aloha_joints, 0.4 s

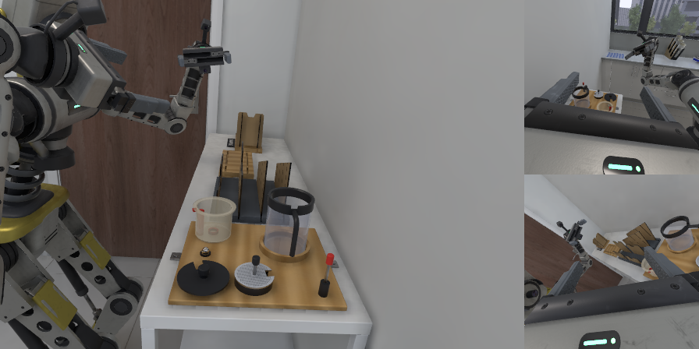R joints 33 50 36 126 -63 90 28, 319 -257 352, 50 84 -21, 68 -53 -51, 110. L joints 55 43 -9 116 -64 67 -24, 384 112 379, 17 -98 -7, -98 -15 -16, 110. Torso joints 356. Base. Camera 475 -791 411, 9 93 -35, 99 -6 10
[0.960, 0.745, -0.153, 2.033, -1.113, 1.172, -0.427, 1.00, 0.569, 0.876, 0.627, 2.201, -1.103, 1.571, 0.494, 1.00, 0.356, 0.000, 0.000, 0.000]

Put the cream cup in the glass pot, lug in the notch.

[0.954, 0.745, -0.151, 2.034, -1.112, 1.171, -0.430, 1.00, 0.755, 0.813, 0.295, 2.222, -1.228, 1.583, 0.721, 1.00, 0.357, 0.000, 0.000, 0.000]
